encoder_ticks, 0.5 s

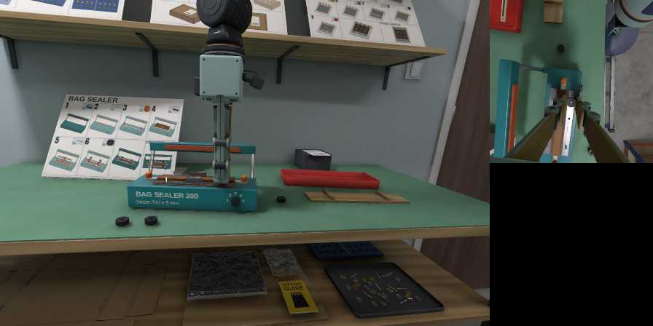R joints 40 29 118 0 33 148, 520 -418 95, 0 0 -100, 15 99 0, 22. Torso joints 25. Base. Camera 540 101 237, -14 -96 -23, -99 13 4
2509,2373,3396,2048,2423,3732,22,25,0,0,2048

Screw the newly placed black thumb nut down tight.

2509,2372,3396,2048,2423,3729,33,25,0,0,2048
